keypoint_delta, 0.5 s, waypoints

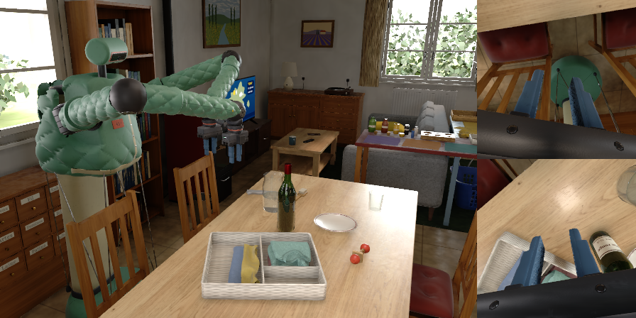R -14 508 1630, 0 100 0, 72 0 69, 32. L -129 509 1751, 0 100 0, -72 0 -69, 32. Base. Camera 811, 0 30 95, 100 0 0

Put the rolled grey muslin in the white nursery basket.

R500500502500499499500499499 L500500502500499499500500499 B500500660
